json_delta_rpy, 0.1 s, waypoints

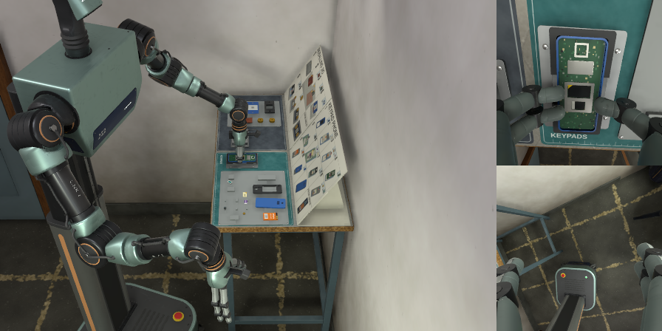R 566 -248 1113, 21 21 -96, 3 -98 -21, 126, tips 0 -75 146, 12 74 147, -12 74 147. L 278 551 842, 0 0 -100, 35 -94 0, 29, tips 0 24 130, 12 -23 131, -12 -22 131. Base. Camera 895 -1012 2269, -26 70 -66, 94 34 -1

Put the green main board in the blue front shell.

{"right": {"position": {"x": 0.4, "y": -0.1, "z": -0.2}, "rotation": {"roll": 0.0, "pitch": -0.1, "yaw": 0.0}, "index": {"index_x": 0.0, "index_y": -0.1, "index_z": 0.0}, "middle": {"middle_x": 0.0, "middle_y": -0.1, "middle_z": 0.0}}, "left": {"position": {"x": 2.7, "y": -12.3, "z": 12.7}, "rotation": {"roll": -0.5, "pitch": -0.2, "yaw": -0.5}, "grip": 0.14, "thumb": {"thumb_x": 0.0, "thumb_y": -6.0, "thumb_z": -0.1}, "index": {"index_x": 0.0, "index_y": 4.4, "index_z": 0.0}, "middle": {"middle_x": 0.0, "middle_y": 5.0, "middle_z": 0.0}}, "base": {"forward": -0.2, "left": 0.0, "turn_left": 0.0}}
